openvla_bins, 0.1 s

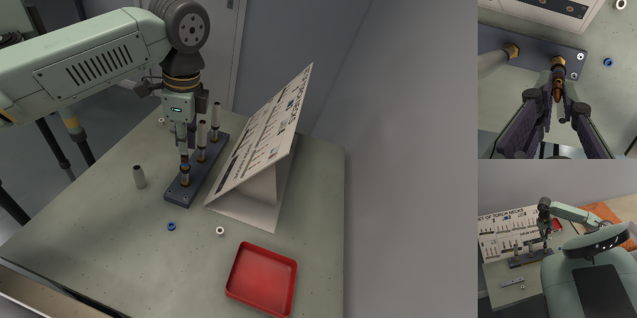R -120 -32 517, -14 69 71, -8 71 -70, 12. Base. Camera 526, 14 -69 -71

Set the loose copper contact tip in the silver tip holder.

127 117 129 128 128 128 0 128 128 128
